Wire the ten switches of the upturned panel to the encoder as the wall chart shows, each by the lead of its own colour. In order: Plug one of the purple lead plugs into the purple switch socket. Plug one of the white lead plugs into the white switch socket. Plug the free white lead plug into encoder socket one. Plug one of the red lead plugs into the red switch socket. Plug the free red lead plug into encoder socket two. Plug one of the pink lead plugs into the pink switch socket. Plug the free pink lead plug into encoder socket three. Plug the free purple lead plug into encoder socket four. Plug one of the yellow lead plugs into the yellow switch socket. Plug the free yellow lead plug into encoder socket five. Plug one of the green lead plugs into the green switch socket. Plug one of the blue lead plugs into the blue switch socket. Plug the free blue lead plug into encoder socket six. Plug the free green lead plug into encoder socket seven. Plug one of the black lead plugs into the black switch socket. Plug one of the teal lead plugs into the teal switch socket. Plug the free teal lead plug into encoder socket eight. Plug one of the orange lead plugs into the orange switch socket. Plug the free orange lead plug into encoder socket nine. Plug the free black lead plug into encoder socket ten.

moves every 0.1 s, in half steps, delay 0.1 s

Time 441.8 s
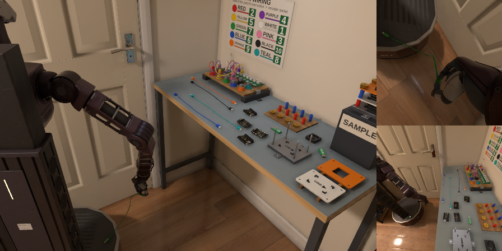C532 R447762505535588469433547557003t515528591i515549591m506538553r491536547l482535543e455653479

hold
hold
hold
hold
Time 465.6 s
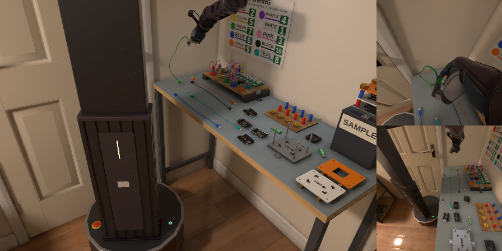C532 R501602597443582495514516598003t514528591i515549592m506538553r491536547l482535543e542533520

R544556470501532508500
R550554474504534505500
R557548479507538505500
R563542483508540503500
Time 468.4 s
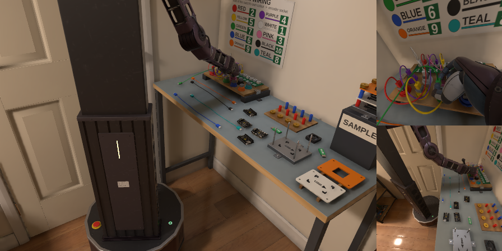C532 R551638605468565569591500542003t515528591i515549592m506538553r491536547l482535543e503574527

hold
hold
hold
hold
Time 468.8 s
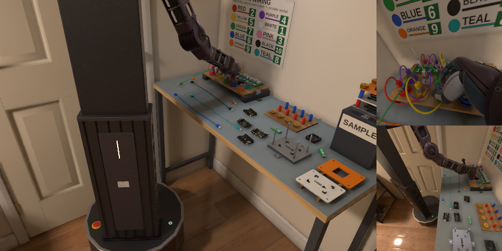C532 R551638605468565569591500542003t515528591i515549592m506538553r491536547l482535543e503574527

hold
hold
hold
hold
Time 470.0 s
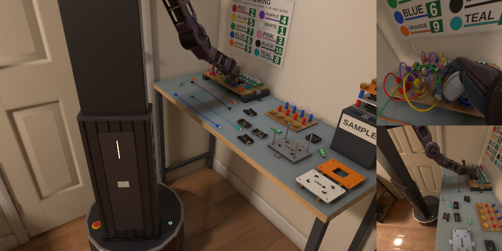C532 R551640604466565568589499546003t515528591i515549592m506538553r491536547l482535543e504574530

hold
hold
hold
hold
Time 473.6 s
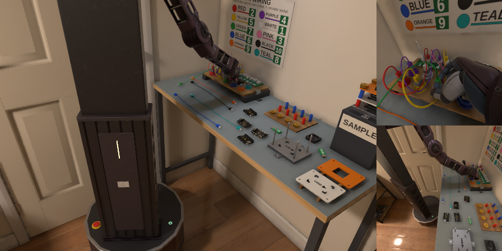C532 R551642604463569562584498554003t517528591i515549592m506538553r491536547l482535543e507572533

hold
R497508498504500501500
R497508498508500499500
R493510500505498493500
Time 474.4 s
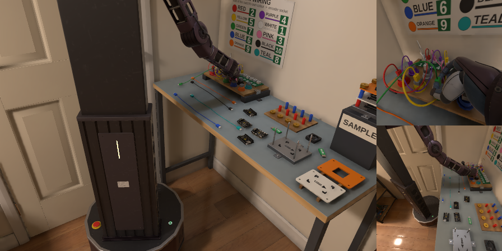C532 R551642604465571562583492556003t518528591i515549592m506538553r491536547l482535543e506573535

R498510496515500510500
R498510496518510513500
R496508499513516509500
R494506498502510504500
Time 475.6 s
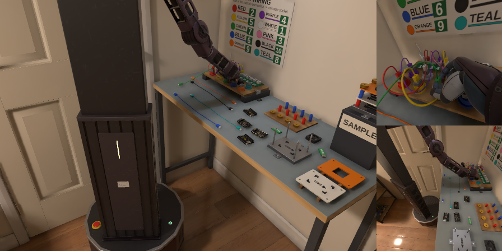C532 R551643604464565567584492553003t518528591i515549592m506538553r491536547l482535543e507572539

R493510503484490491500i506477481
R493510503483488490500
R494508501490490493500
R497508498503496502500
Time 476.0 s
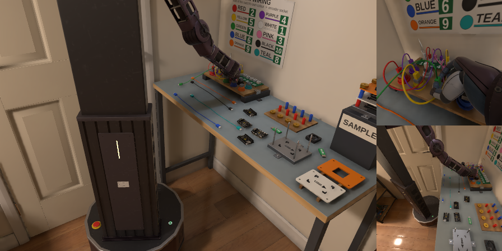C532 R551643604463571560580492559003t518528591i515549592m506538553r491536547l482535543e507572538

R497508498512502511500
R494506498516508512500
R493504500515514510500
R493506500505512503500
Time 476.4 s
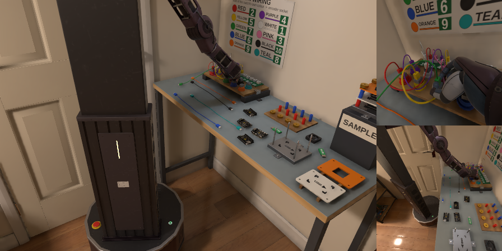C532 R551644604461566564581491558002t518528591i515549592m506538553r491536547l482535543e512568545

R494506501496504499500
R494506501492500497500
hold
hold
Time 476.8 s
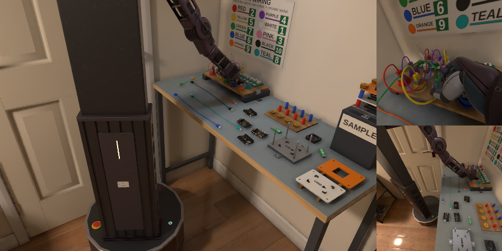C532 R551644604463565566583491555003t518528591i515549592m506538553r491536547l482535543e509570542

hold
R496502499t501525483i506477483
R497500500t499517490i503485490m500499503r500499502l500499501
Rt497505497i501498498m500500505r500498505l500498504
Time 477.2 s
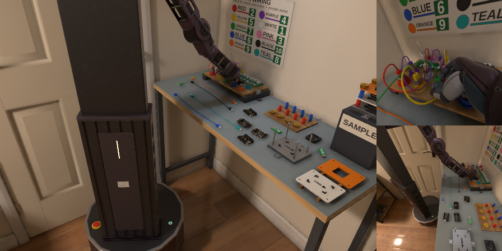C532 R551643604463566566583492555002t518528591i515549592m506538553r491536547l482535543e508571541

Rt496498500i499505500m500498507
R497500500i499505500m500499506l500499503
R500498500t497497500i499505501m500500505r500500502l500499503
R505494493t498498499l500499503
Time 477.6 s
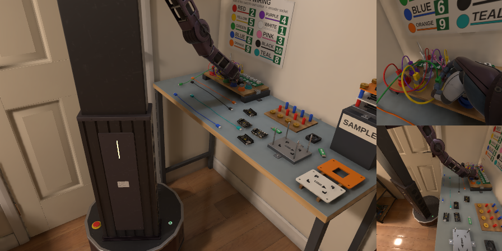C532 R551644604463566566583492555005t515526591i515553592m506536561r491534552l482533547e507571540

R508490486t499497499i500502500r500500502l500500503
R516482474501500498500r500500502l500500503
R519474462t500498500i500502499l500500503
R518470454501502488500i500502500r500500501l500500501
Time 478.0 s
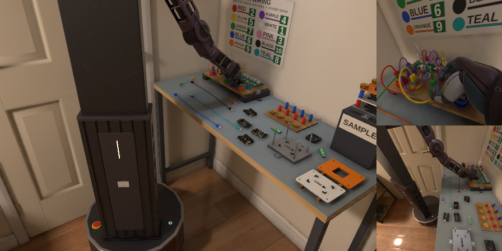C532 R553641601463566566583491555010t514523590i515555592m506537563r491534555l482533551e507572537

R512472445499506477500l500500499
R509478428498512464500
R506484411494518457500
R503494402486522454500e425514432
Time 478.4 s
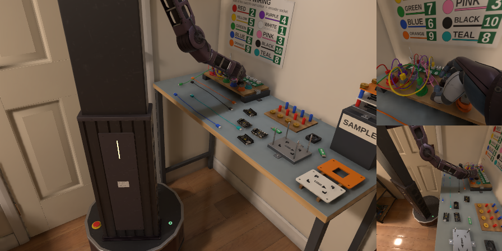C532 R557637588479572566583478551011t514523590i515557592m506537563r491534555l482533551e502574522

R500502400480526456500
R495508406471528462500
R490512417464530467500
R488514430460528474500
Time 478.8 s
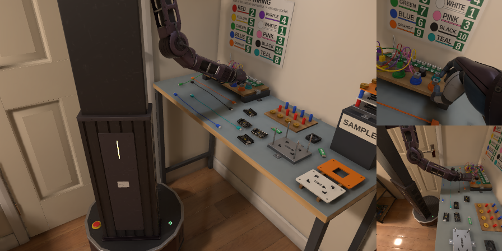C532 R558638568512583554582461542011t514523590i515557592m506537563r491534555l482533550e486576510

R489510443457526477500e522462420
R485510448454524482500e563448415
R479516446451522490500e562456441
R475520448449520493500e536476474
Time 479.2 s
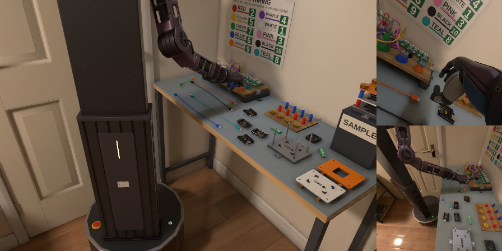C532 R556640555532592523584461539011t514523590i515557592m506537563r491534555l482533550e487570496

R473518452446516494500e517490493
R470518452443510494500
R468518448443506497500
R466518441443500497500
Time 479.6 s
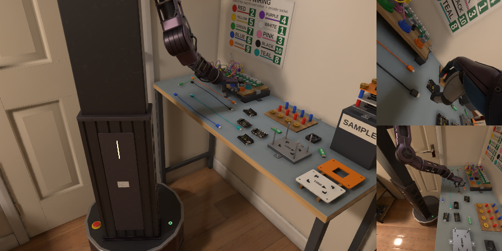C532 R551644544536592485586473543011t514523590i515557592m506537563r491534555l482533550e491567493

R461518433443496497500e509494491
R455516422447488495500e507486480
R451514414451482493500
R451516414460478494500
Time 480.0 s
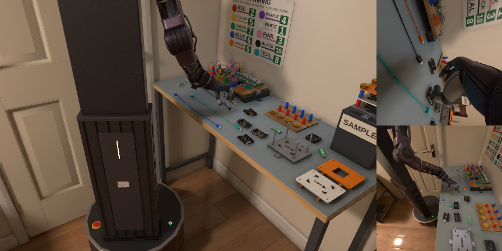C532 R543647528541579455583488555011t514523590i515557592m506537563r491534555l482533550e492566491

R453518420467478494500e500482476
R461520431475480494500e507486483
R470522442482484495500e500494493
R479528461490490497500
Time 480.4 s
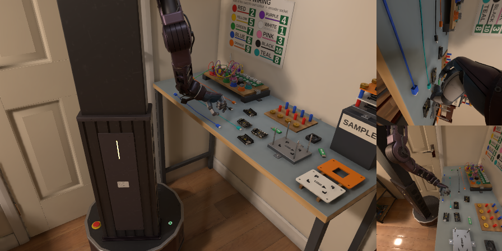C532 R535650512552566446573498568011t514523590i515557592m506537563r491534555l482533550e491563486

R485528477
R490520490
hold
hold
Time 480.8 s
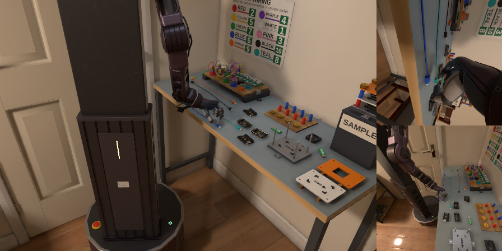C532 R533655507554564446571499570011t514523590i515557592m506537563r491534555l482533550e489564487

hold
R500514503
R500528503499502502500
R499530504
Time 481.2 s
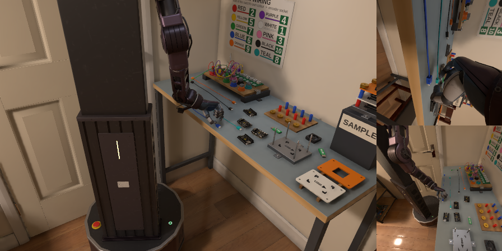C532 R533657507554564446571500570011t514523590i515557592m506537563r491534555l482533550e489565488

R498522503
R499514502
R499510502
R499504502
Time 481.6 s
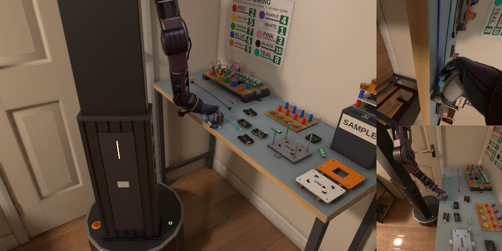C532 R533661507553564445572500570011t514523590i515557592m506537563r491534555l482533550e488568493

Rt501500500
Rt501505500i500495500
hold
hold
Ri501495500
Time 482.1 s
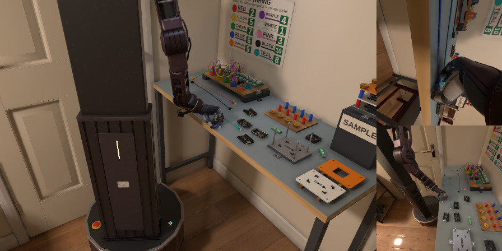C532 R533661507553564445572500570008t514525590i515554592m506537563r491534555l482533550e488568493

Ri500495500
hold
Rt500496500i501495500
Rt501501499i501496498
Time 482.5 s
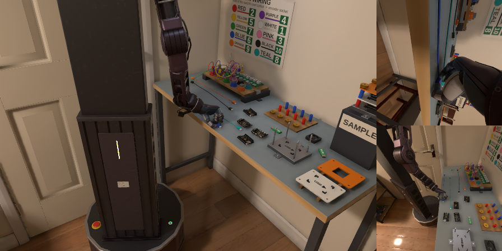C532 R533661508553564445572500570004t514527590i515552592m506537563r491534555l482533550e488568493

Rt501509496i502490494m500500498r500500498l500500498
Rt502517492i503485490m500500497l501500498
Rt502517491i503485491r500500498
Rm500500497r500500498l501500498
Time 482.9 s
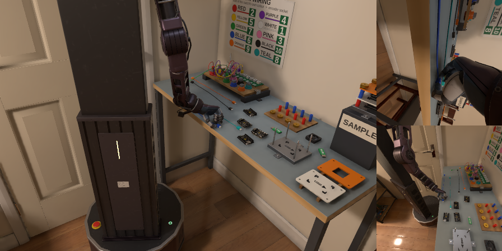C532 R533662507553565445572500570003t514527590i515549591m506537561r491534554l482533549e488568493

Rt503517490i503484490m500500497r500500498
Rr500500498l500500498
Rm500500497r500500498l500500498
hold
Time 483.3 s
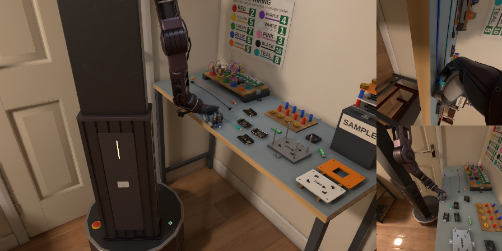C532 R533661507553564445572500570003t514528590i515549591m506537557r492534552l483533547e488568493

R499494502504500501500m500500497r500500498l500500498
R501478506510502503500
R505460513520504507500t502515491i503485491m500500498r500501498l500501498
R508446523531504512500t501511494i502490495m500501498r500501498
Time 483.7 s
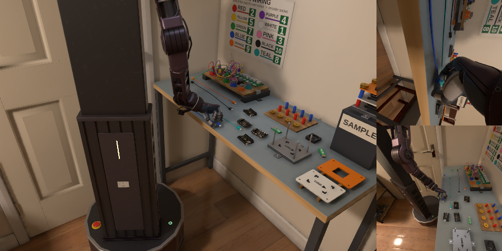C532 R534659508552568448573498569003t515528590i515549591m506537554r492534549l482533545e488567491

R513438534541504514500t500509495i501492496
R516436546547504514500t501511494i502490495r500501499l500501499
R521438557551504514500t501512493i502488493
R524440566554502514500t502514492i503487492
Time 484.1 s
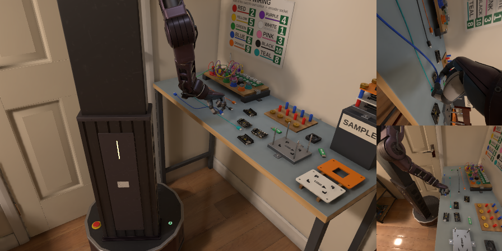C532 R536647516543585468575486564003t515528590i517549592m506538552r492535548l482534543e493557480

R526448575554502514500t502516491i501486491r500501499
R526456585554500511500t503518490i504484490l500501500
R529468594552498510500t502516491i503486491
R532480601547496509500t502517490i503485490
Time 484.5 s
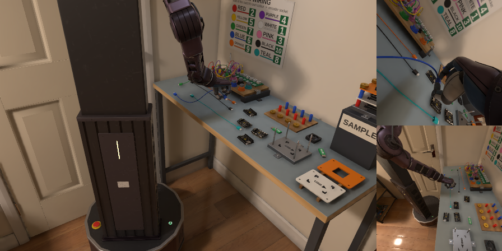C532 R541638532534594502578471555003t515528590i515549592m506538552r492536547l482535543e498551477

R534490605541494512500t502516491i503486491
R535498603534490517500t502511494i502490494l500500499
R539498604532488525500
R542496596529488535500t502513493i502488493
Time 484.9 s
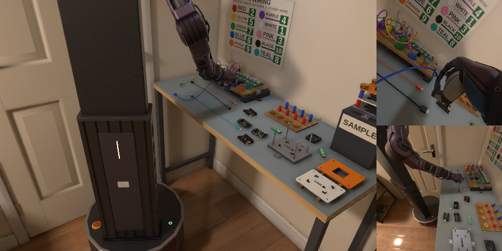C532 R548636554523593529579464550003t515528590i517549592m506538552r492536547l481535542e502556484

R547492592527490541500t502515492i501486492l501500500
R545488581524490546500t502517490i502485490
R542486572521492547500i504484489
R538490564520494548500
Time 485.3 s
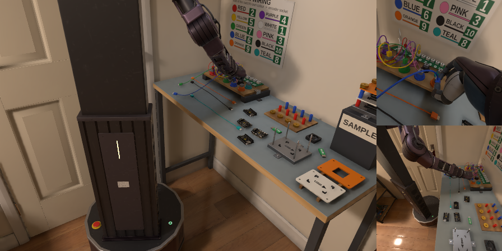C532 R557635572493588547584479551003t515528590i515549592m506538552r492536547l482535542e511559495

R529498560518496544500
R519508553513498536500
R508518545508498523500
R497526535
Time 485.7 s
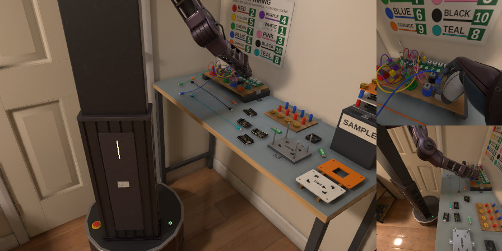C532 R562635584468577556586498551003t515528590i515549592m506538552r492536547l482535542e515564510

R493522524500500503500
R493512510t502516491i503486491
Rt501511494i502490495
Rt501508496i501493497
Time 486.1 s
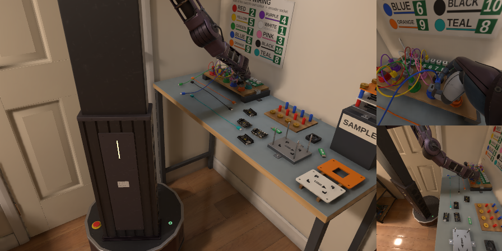C532 R561639588466575557586500552003t515528590i515549592m506538552r492536547l482535542e514567519

Ri501493496
hold
R498500503
R497504505503498500500
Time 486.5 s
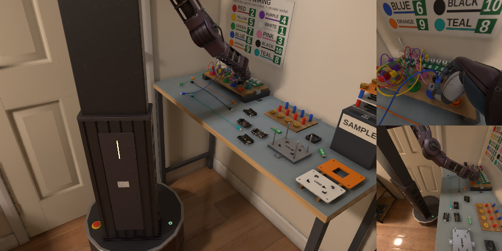C532 R561639587466575556586500552003t515527590i515549592m506538552r492536547l482535542e514567519

R494506508504498501500
R489506512504498501500
R488502516503498500500
R490500515
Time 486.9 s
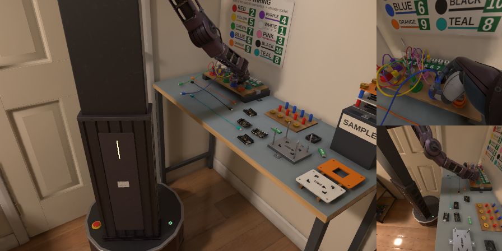C532 R560640589465574558585499553003t515527590i515549592m506538552r492536547l482535542e513568522

R492498511
hold
R496500502
hold
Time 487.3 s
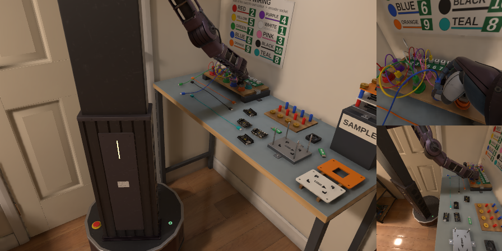C532 R559640591465574558585498553003t515527590i515549592m506538552r492536547l482535542e512568523

hold
hold
hold
R497502500501502498500
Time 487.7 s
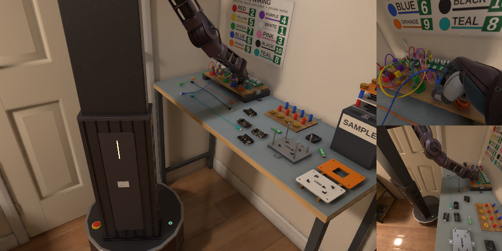C532 R559640591465574558585499553003t515527590i515549592m506538552r492536547l482535542e512568523

R496504499502502497500
R496504499502500497500
R497504500500496497500
R499504502497490498500
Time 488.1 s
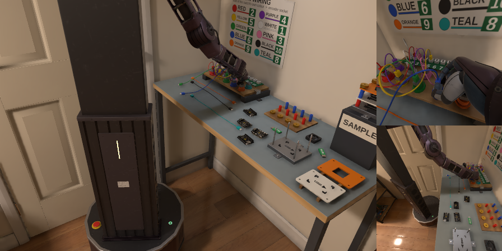C532 R559641591466573559585496553003t515527590i515549592m506538552r492536547l482535542e511569524

R498504503497488498500t501509495i502492496
R498506503497488498500t501511494i502491495
R499504502495490497500t501513493i502489494
R496504502t501514493i502487493
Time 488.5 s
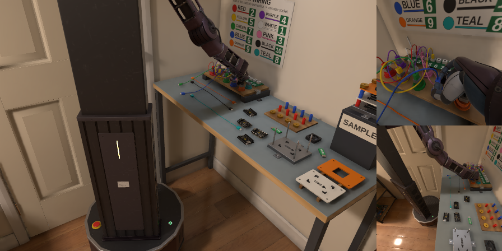C532 R559642591463575555581496559003t516528589i516549591m506538552r492536547l482535542e513568527

R496504502495500497500t501516492i503486492
Rt501518490i504484490
hold
hold
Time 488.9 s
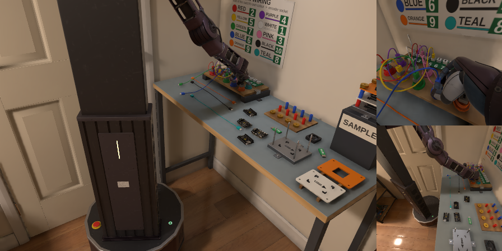C532 R559642591464577553580496560003t516528590i515549591m506538552r492536547l482535542e514568527

R494506501501504498500
R496508499502504497500
R494508501497502493500
R493508503489498487500
R493508503486494488500
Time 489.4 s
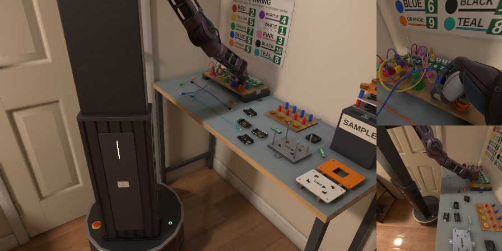C532 R559642591467577554581494558003t516528590i515549591m506538552r492536547l482535542e512569526

R496508502490492493500
R497508500503496502500
R497508498515502510500
R497508498518510513500
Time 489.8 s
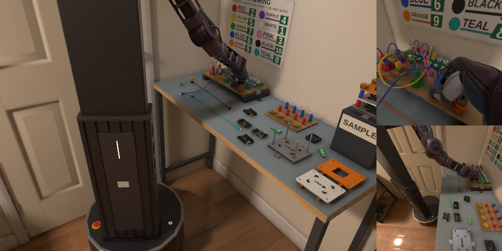C532 R559642591469581549578493562003t517528590i515549591m506538552r492536547l482535542e513568525

R496508499515514510500
R494508501503510502500
R493506503495502497500
R493506503492498497500
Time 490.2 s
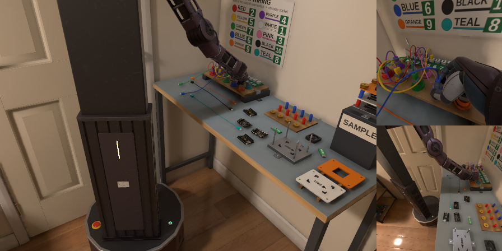C532 R559642591468574559583492556003t517528590i515549591m506538552r492536547l482535542e511570528

hold
hold
R494506501498500499500t499517490
hold
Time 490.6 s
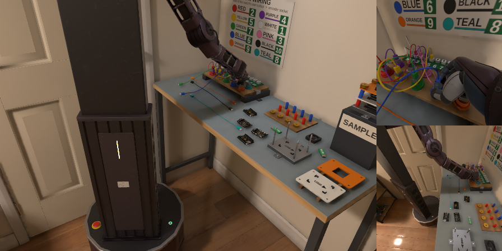C532 R559642591468576557582492556003t517528590i515549591m506538552r492536547l482535542e511570527

hold
Rt501522485i505479485
R496508502497498498500t501523484i505478484
R495508504489494495500i505478483
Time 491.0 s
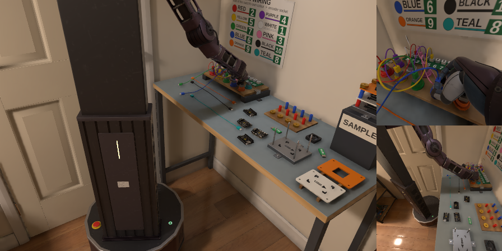C532 R559642591469576556582492557003t517528590i515549591m506538552r492536547l482535542e511570526

R494508505483492490500
R494508505483490490500
R495508504490490493500
R496506502503496502500
